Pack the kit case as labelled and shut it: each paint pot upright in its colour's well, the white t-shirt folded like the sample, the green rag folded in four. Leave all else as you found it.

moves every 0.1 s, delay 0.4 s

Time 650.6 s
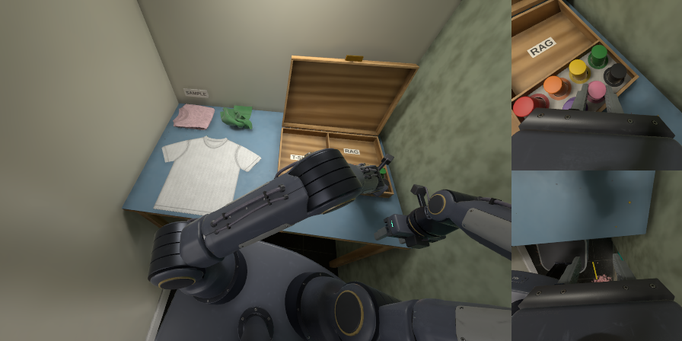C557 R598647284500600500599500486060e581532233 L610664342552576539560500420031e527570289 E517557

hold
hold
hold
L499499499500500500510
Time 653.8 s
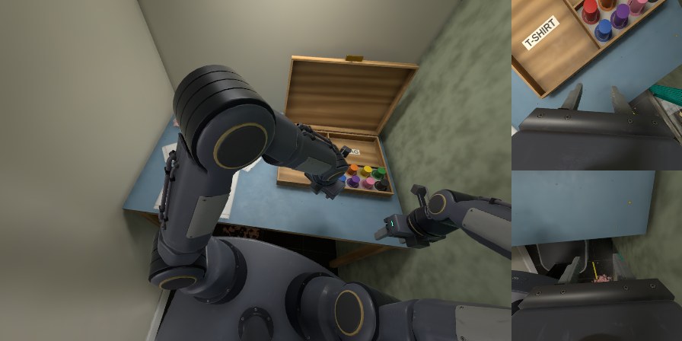C557 R598647284500600500599500486060e582532233 L550646323520597516564500423053e485535290 E517557

L464501487494498507500
L475501491496499505500
L484500494497499503503
L492500497
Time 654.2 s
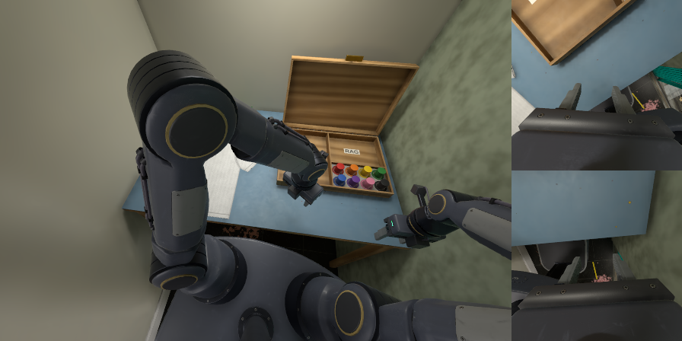C557 R598647284500600500599500486060e582532233 L532647317509599507567499425058e478532290 E517557

L498500499500500501500
hold
hold
hold
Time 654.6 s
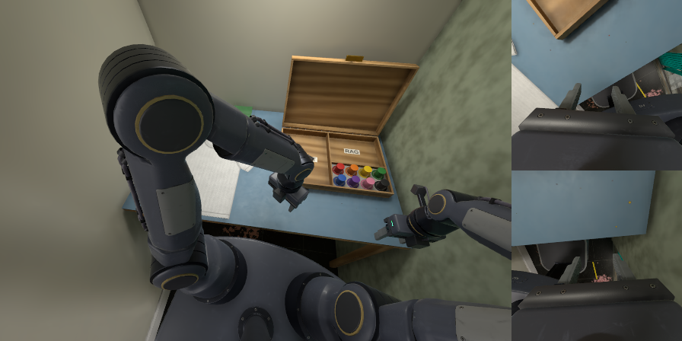C557 R598647284500600500599500486060e582532233 L521647313501600500568500427058e473531290 E517557

hold
L499499499 B500501503
B500503511
B501507524
B501510536
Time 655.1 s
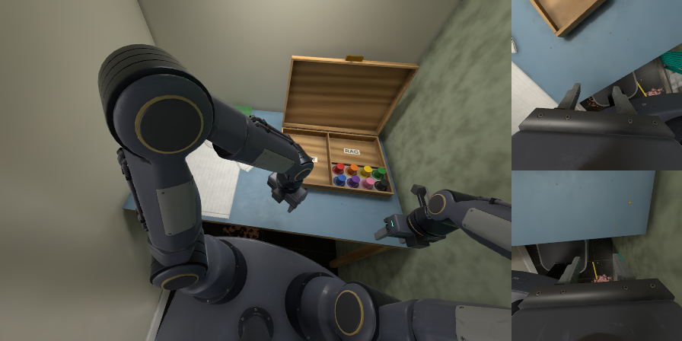C557 R598647284500600500599500486060e582532233 L521648313500600500568500427061e473531290 E517557

B501513547
B501516557
B501519566
B501520571
